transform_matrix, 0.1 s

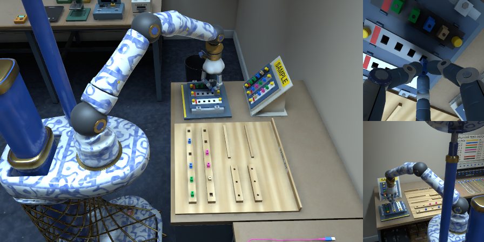R 492 385 91, 3 -1 -100, 100 5 3, 9, tips 0 -10 146, 12 7 147, -12 6 147. Base. Camera 349 -694 962, 0 70 -71, 100 -1 -1
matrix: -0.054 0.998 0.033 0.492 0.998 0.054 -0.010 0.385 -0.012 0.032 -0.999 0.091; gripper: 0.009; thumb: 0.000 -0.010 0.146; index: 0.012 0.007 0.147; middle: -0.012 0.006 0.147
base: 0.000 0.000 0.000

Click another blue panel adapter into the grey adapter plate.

matrix: -0.054 0.998 0.037 0.493 0.999 0.055 -0.004 0.385 -0.006 0.037 -0.999 0.085; gripper: 0.000; thumb: 0.000 -0.005 0.144; index: 0.004 0.003 0.143; middle: -0.004 0.002 0.143
